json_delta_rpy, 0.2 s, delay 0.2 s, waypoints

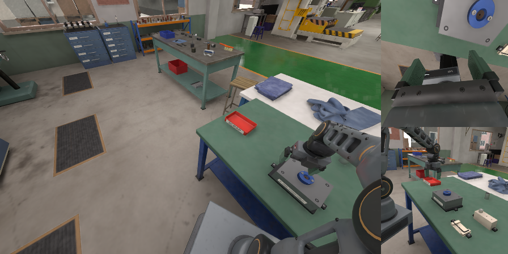R 426 -63 202, 0 0 -100, -3 -100 0, 94. Base. Camera 10 204 684, 60 32 -73, 47 -88 0

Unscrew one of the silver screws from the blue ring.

{"arm": {"position": {"x": 16.5, "y": -38.8, "z": -25.8}, "rotation": {"roll": 0.1, "pitch": 0.1, "yaw": -25.8}, "grip": 0.66}, "base": {"forward": 0.1, "left": 0.0, "turn_left": 0.1}}
